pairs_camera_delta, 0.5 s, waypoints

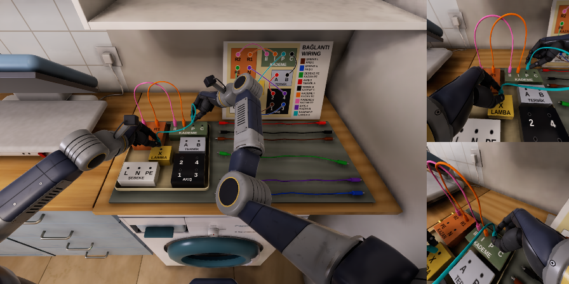R -70 -95 703, -57 68 47, -34 -71 62, 1, tips 16 36 123, 16 59 125, 7 45 63, -10 43 57, -22 42 51. L -184 -2 622, 53 36 77, 34 74 -58, 1, tips 16 -37 125, 16 -59 127, 7 -45 64, -10 -43 57, -22 -42 51. Base. Head 0 48. Camera 1455, 0 -67 -75

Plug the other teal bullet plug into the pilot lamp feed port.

R: position x=-1 y=+4 z=+2 rotation rx=+2.5 ry=-0.3 rz=+0.3 grip=-1 thumb thumb_x=+1 thumb_y=+7 thumb_z=-2 index index_x=+1 index_y=-6 index_z=-2 middle middle_x=+0 middle_y=+0 middle_z=+0 ring ring_x=+0 ring_y=+0 ring_z=+0 little little_x=+1 little_y=-1 little_z=+0 | L: position x=+0 y=+4 z=+3 rotation rx=-0.1 ry=+0.8 rz=-0.7 grip=-1 thumb thumb_x=+1 thumb_y=-11 thumb_z=-3 index index_x=+1 index_y=+12 index_z=-4 middle middle_x=+0 middle_y=+0 middle_z=+0 ring ring_x=+0 ring_y=+0 ring_z=-1 little little_x=+1 little_y=+0 little_z=-1 | base forward=+0 left=+0 turn_left=+0.0
